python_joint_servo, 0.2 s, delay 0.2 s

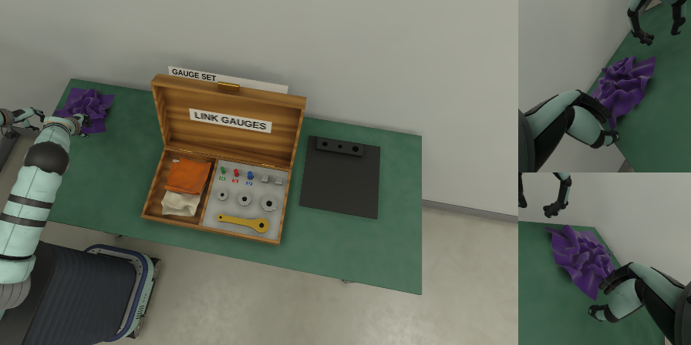R joints 107 30 -123 79 79 -32 87, 599 -53 80, -1 0 -100, 96 26 -1, 30, tips 13 18 104, 17 61 105, 4 60 105. L joints 98 47 -113 89 70 -39 83, 587 137 79, -1 1 -100, -97 24 1, 24, tips 12 -21 105, 18 -57 105, 3 -58 106. Torso joints 296. Base. Camera 167 -817 1107, 35 7 -93, 20 -98 0
right.servo_j([1.859, 0.529, -2.154, 1.381, 1.372, -0.562, 1.515])
right.gripper.move(0.030)
right.move_thumb(0.013, 0.018, 0.104)
right.move_index(0.017, 0.061, 0.105)
right.move_middle(0.004, 0.060, 0.105)
left.servo_j([1.712, 0.821, -1.973, 1.553, 1.228, -0.677, 1.451])
left.gripper.move(0.024)
left.move_thumb(0.012, -0.021, 0.105)
left.move_index(0.018, -0.057, 0.105)
left.move_middle(0.003, -0.058, 0.106)
torso.move(0.296)
base.move(0.000, 0.000, 0.000)

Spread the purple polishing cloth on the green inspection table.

right.servo_j([1.705, 0.427, -2.050, 1.021, 1.675, -0.515, 0.980])
left.servo_j([1.654, 0.719, -1.988, 1.273, 1.449, -0.510, 1.055])
left.move_index(0.018, -0.057, 0.106)
